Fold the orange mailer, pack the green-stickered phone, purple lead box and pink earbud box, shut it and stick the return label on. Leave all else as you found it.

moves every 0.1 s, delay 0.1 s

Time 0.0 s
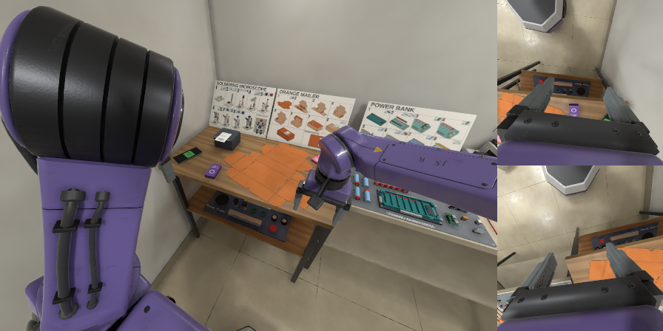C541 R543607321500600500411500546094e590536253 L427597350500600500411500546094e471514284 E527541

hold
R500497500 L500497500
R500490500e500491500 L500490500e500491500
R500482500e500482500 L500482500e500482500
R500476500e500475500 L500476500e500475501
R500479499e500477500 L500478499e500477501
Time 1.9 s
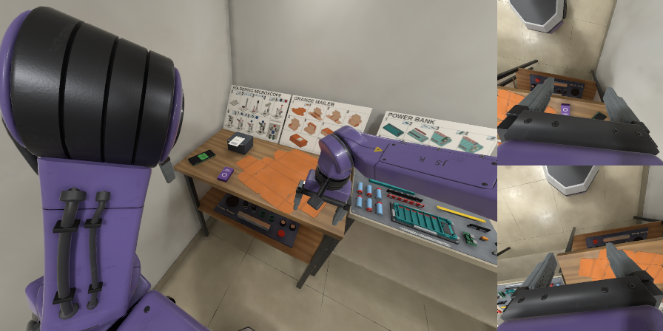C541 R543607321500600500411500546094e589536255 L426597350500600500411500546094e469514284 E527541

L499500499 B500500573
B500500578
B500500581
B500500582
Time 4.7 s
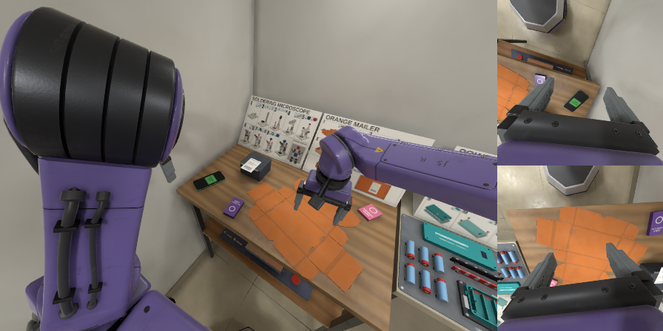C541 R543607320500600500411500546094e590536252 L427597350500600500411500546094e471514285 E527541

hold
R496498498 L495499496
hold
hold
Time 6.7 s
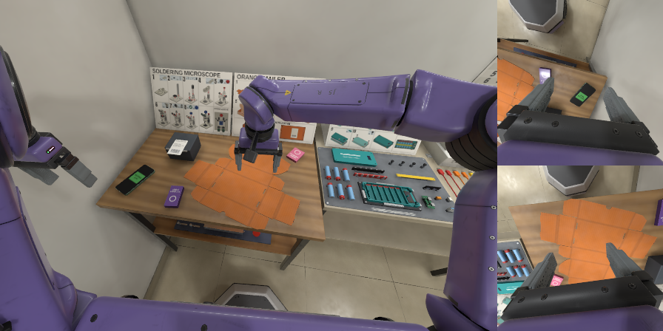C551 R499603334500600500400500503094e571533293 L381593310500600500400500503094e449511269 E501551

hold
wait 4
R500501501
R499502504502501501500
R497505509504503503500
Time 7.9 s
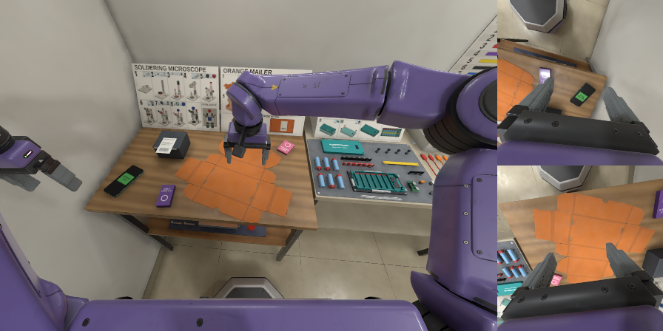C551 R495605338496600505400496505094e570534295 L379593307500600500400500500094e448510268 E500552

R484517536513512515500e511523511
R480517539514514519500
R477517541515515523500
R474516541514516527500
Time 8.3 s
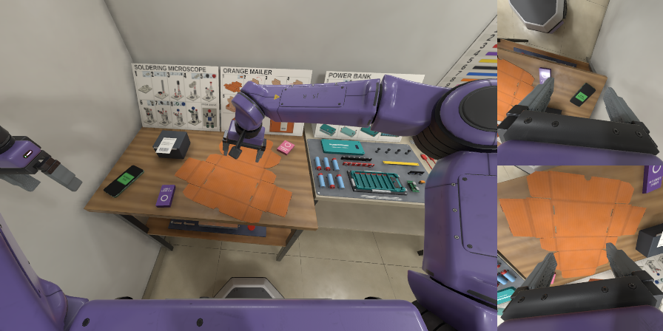C551 R490611350482596521404478517094e573542300 L379593307500600500400500500094e448510268 E500552

R472514539513515531500
R470511536511515535500
R469509531508513539500
R469505523505511543500
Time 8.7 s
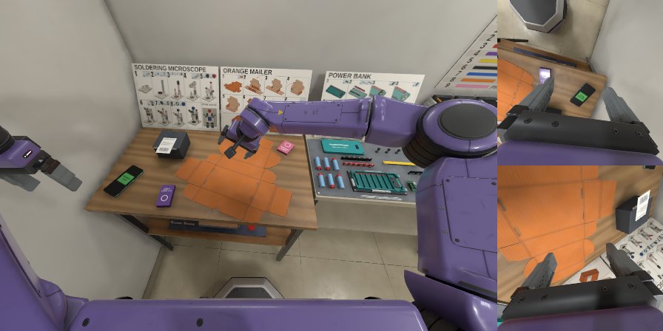C551 R482615361461584537417451526094e576550302 L379593307500600500400500500094e449510268 E500552

R469500515503508545500e519545505
R469486507503502545500e517538502
R467466499507493543500e513527500
R466446487510484540500e509516499
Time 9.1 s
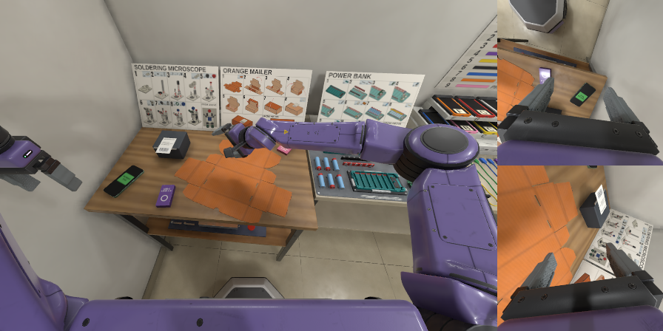C551 R471615367429554546455416529094e582565304 L379593307500600500400500500094e448510268 E500552

R469436474510477536500e508507498
R475437462506473530500e507504498
R484446451501469523500e509503497
R493461442497465514500e508501497
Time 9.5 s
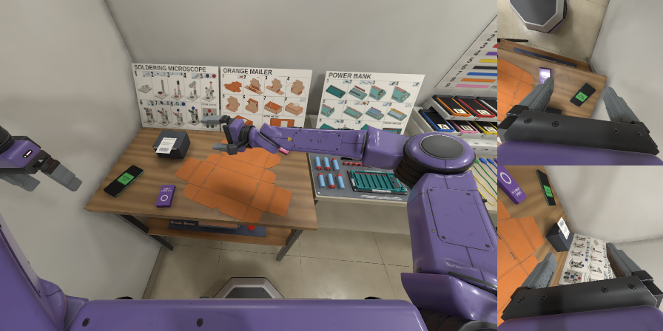C551 R462596361407518531486402514094e585567303 L379593307500600500400500500094e448510268 E500552

R502476438495464504500e510502496
R511493437493464495500e509500496
R520509441492466485500e509500496
R530524447492469476500e507500497
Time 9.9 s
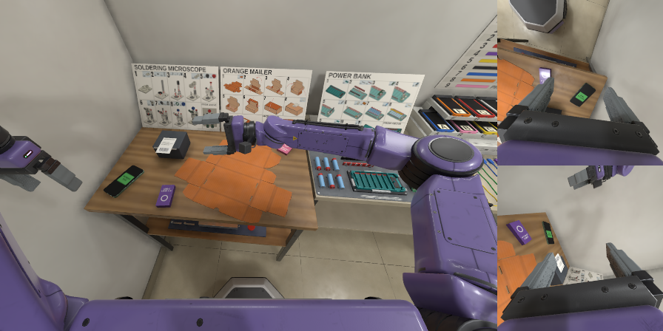C551 R462588342401513495486402515094e588567302 L379593307500600500400500500094e448510268 E500552

R539535457493474469500e507500497
R547544469495480463500e506498497
R553548482497487458500e506499497
R559549495499493455500e505497497
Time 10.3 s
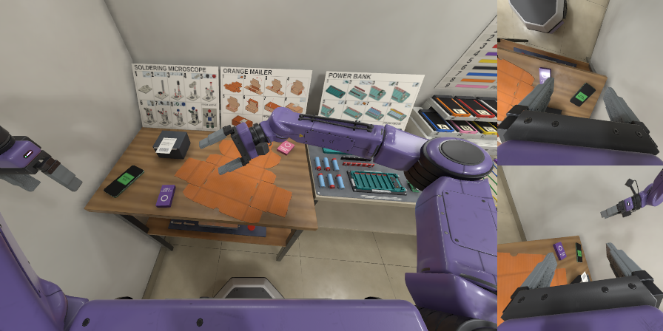C551 R473599328415541467453413514094e591567301 L379593307500600500400500500094e448511268 E500552

R563547507502499454500e505497497
R565542516505505455500e505497497
R566536524507509456500e505498497
R565529529509513459500e505498497
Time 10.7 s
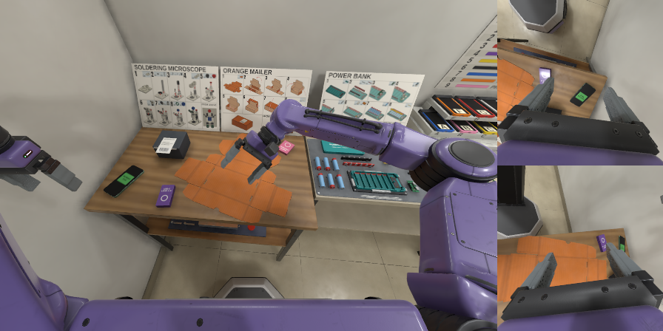C551 R492613330443575467418444512094e593566300 L379593307500600500400500500094e448510268 E500552

R563521532511515462500e504500498
R559515533512516466500e505499497
R554509532513516470500e502499499
R548504529512515475500e503498498
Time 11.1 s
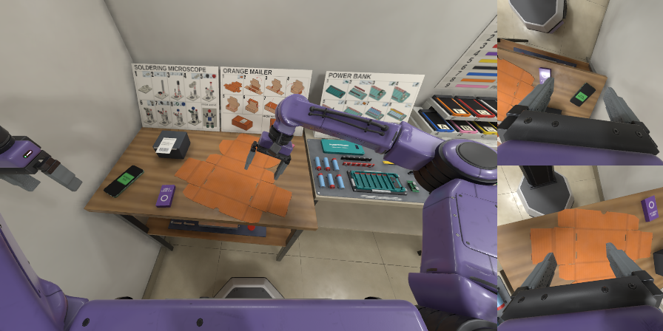C551 R512621339474595482405478522094e594566299 L379593307500600500400500500094e448510268 E500552

R541500526511513479500e503499498
R534498522510511483500e503499498
R526497517509509487500e502500499
R518498512506506491500
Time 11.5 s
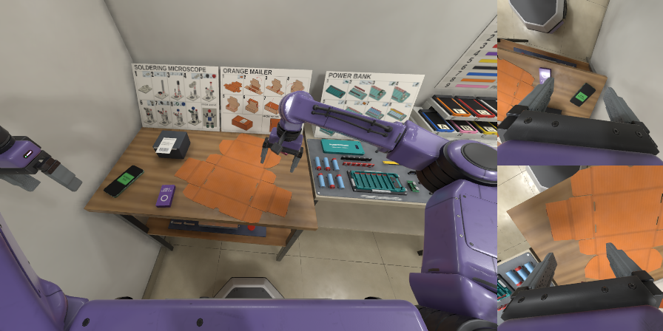C551 R523621346492599494406494533094e595566299 L379593307500600500400500500094e448510268 E500552

R510498507504504495500
hold
hold
hold
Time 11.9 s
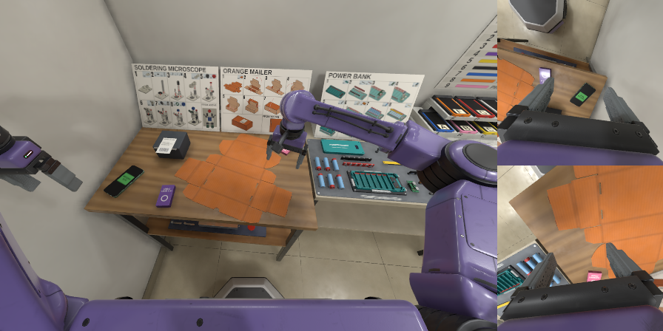C551 R528621349499600500408500539094e595566298 L379593307500600500400500500094e448510268 E500552

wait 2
L502502502499501500500
L505505504497503500500
L509509508494506499500e498504507
L513514512491509499500e496505510
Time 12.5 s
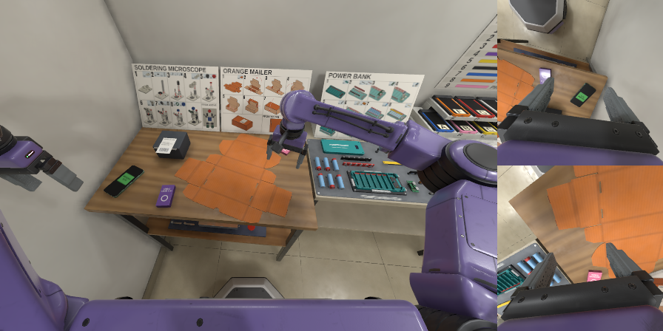C551 R528621349500600500408500539094e595566298 L380594308500600499400500502094e449511269 E500552

L518518515488511499500e494506512
L523523519486514499500e494508516
L528527521484517499500e494510519
L534531524483519499500e493512521
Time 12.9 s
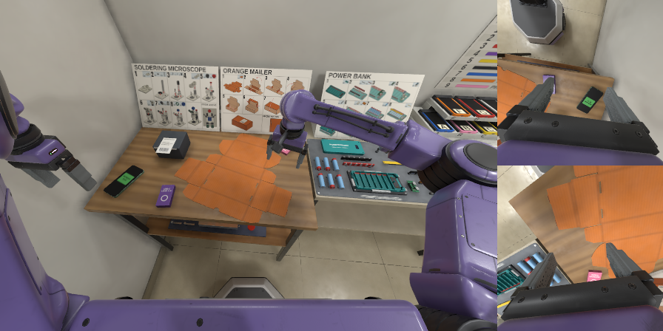C551 R528620349500600500408500539094e595566298 L386600312500599486401502514094e447513274 E500552

L540535526482522498500e492514523
L546538528482524498500e491517525
L553540529483526498500e491519526
L560541530484527497500e491521527
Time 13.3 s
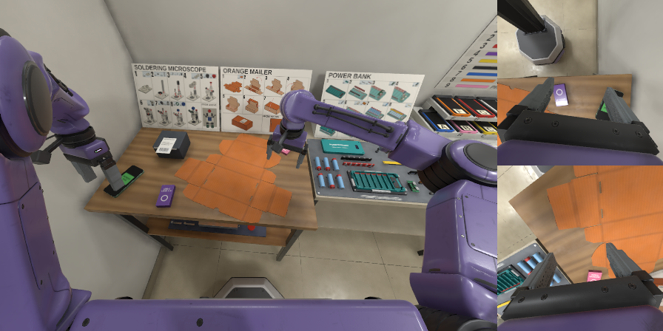C551 R528620349500600500408500539094e595566298 L396609319497595469406507533094e445517280 E500552

L567541531486529497500e490523528
L574540531488529496500e490525528
L581537531491529495500e489527527
L587532531495528493500e489529526
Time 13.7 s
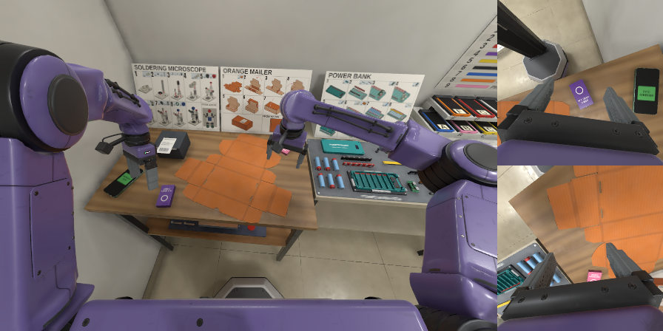C551 R528621349500600500408500539094e595566298 L419623330486588455423519560094e441526291 E500552

L591526531499526491500e489530524
L594518531503523489500e488531523
L594509532506520488500e488532522
L589501531508515487500e486533520
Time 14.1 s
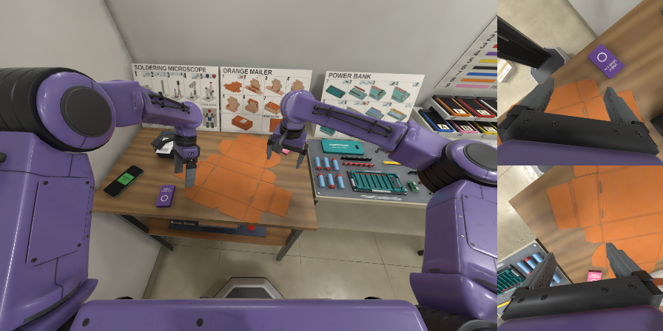C551 R528620349500600500408500539094e595566298 L447632340481588457445526579094e438536298 E500552

L580494529509511487500e485534519
L567490527510507489500e484535517
L552487526511504492500e483536515
L538485528512500494500e482537513
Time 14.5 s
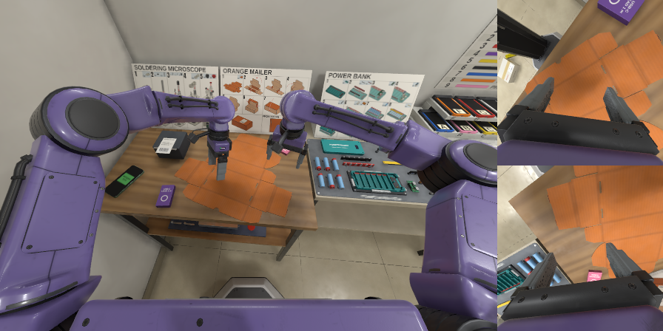C551 R528621349500600500408500539094e595566298 L470631348486593466458526587094e435544303 E500552

L525483531513495495500e482537512
L512481536513490495500e481536509
L500481539513485496500e481536507
L488482541513482496500e480534505
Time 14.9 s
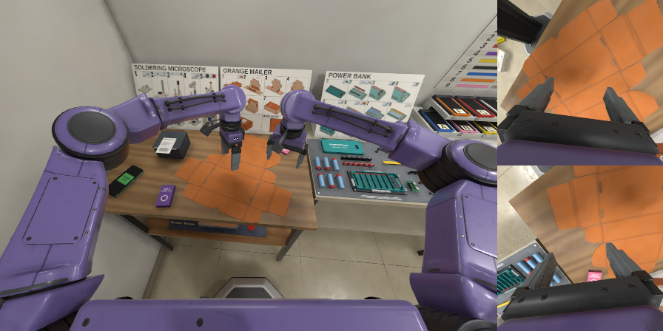C551 R528620349500600500408500539094e595566298 L480626357492597478457517589094e430555307 E500552

L477484541512479497500e480533503
L468486540511477498500e482530502
L460490537509475499500e483527500
L455494534508475500500e484526499
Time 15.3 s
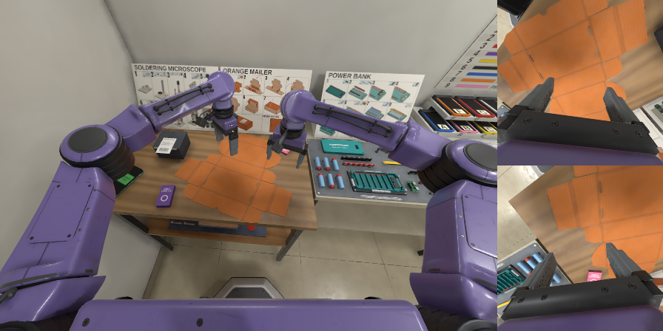C551 R528621349500600500408500539094e595566298 L474620371500600491437507578094e423568308 E500552

L452498529506475500500e484525498
Re500499500 L451500524505477500500e485522498
Re500498500 L452502519503478501500e486519497
L456504514502480501500e488515497
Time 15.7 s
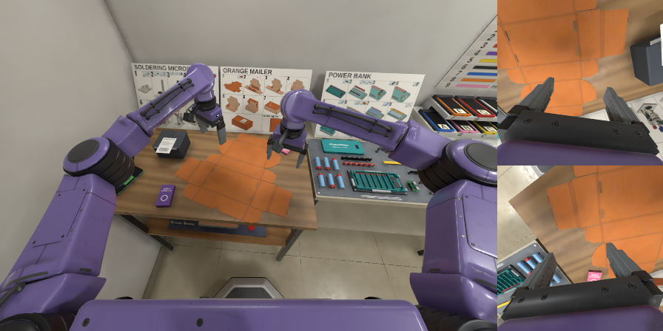C551 R528620349500600500408500539094e595566298 L459618380502600498419503559094e419575308 E500552

L461505511502483502500e490514497
L467505508501486502500e492510497
L475504505501490501500e494509499
L483502503500493501500e497505499
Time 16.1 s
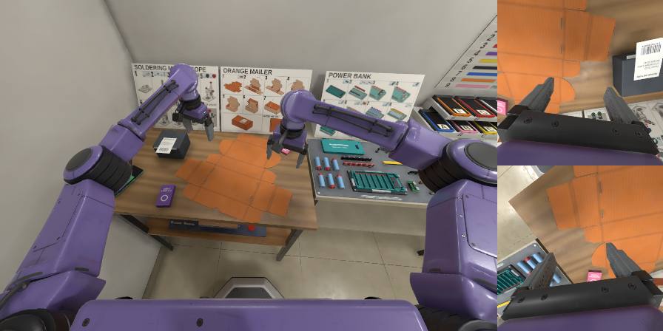C551 R528620349500600500408500539094e595565298 L447620384501600500410501543094e416578307 E500552

L490502501
hold
hold
hold
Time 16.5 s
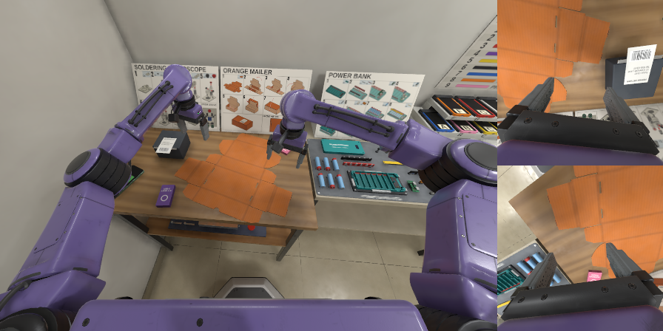C551 R528620349500600500408500539094e595566298 L444620384500600500408500539094e416579307 E500552

R500523499 L501522500
R501546499500500499461e501525502 L501545500501499500461
R501566499e500534502 L501566500e498530496
R502571500500500499460e499537502 L501572500501499500460e501534496
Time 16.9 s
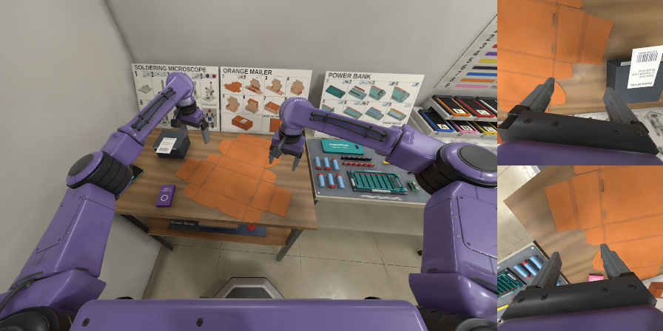C551 R528631349500600500408500539055e595571299 L444631385500600500408500538061e415584306 E500552

R501566500500500500462e498531501 L501566500500500500460
R501556499501500500467e498527500 L501555499500500500460
R501543499e499521499 L501542499501500500477
R501532499e499516499 L500531499
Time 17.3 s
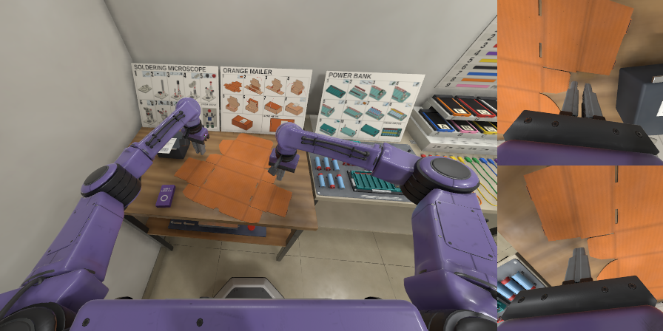C551 R528649349501600500408501539000e594580299 L444649384500600500407500538000e417592305 E500552

R501522500 L500521500
R500514500 L500513500
L500507500
hold
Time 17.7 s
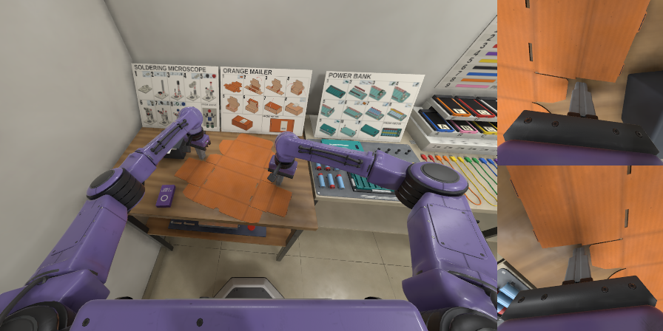C551 R528655349501600500408500539000e594583299 L444655385500600501407500538000e418594305 E500552

hold
hold
R495501498 L503501495
R491500496499499500500 L505499489
R492499493499497500500 L506499480499498500500
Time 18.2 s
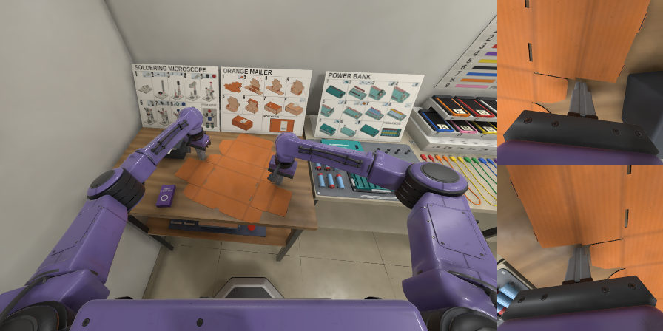C551 R528655349501600501408500539000e593583300 L444655384500600501407499538000e416595304 E500552

R496499490500495500500 L505499472499495500500
R504499489500492500500 L504499465499492500500
R509499488500491500500 L507499460500491499500e465507482
R512499489500490501500e515503491 L509499458500490499500e467507481
